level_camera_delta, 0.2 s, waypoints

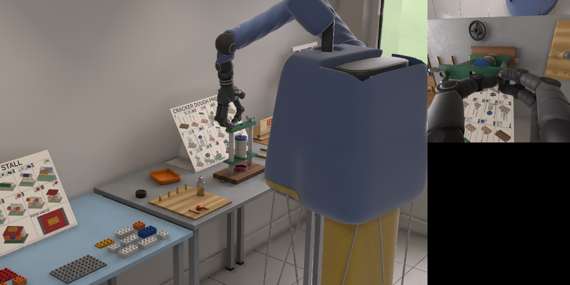R 78 835 2715, 12 99 7, -67 14 -73, 5, tips 0 -14 158, 15 13 160, -15 13 160. Base. Camera 1815, 0 32 95, 100 0 0

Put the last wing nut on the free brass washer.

R501501498500552499495t500510495i500490495m500492496 B500500500
